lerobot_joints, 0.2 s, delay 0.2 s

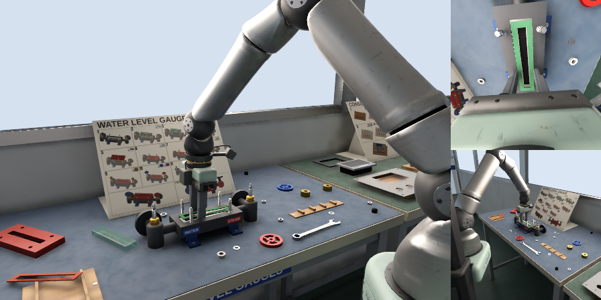R joints 35 36 3 102 1 41 -71, 486 -279 914, 4 3 -100, -61 80 0, 33. Torso joints 545. Camera 321 472 1262, 12 -96 -24, -99 -12 0
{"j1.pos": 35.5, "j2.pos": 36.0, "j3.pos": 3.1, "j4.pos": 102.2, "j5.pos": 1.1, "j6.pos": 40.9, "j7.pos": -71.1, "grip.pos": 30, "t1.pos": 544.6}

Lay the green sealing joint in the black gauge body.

{"j1.pos": 35.9, "j2.pos": 36.1, "j3.pos": 3.2, "j4.pos": 102.4, "j5.pos": 1.1, "j6.pos": 40.6, "j7.pos": -71.5, "grip.pos": 43, "t1.pos": 544.5}
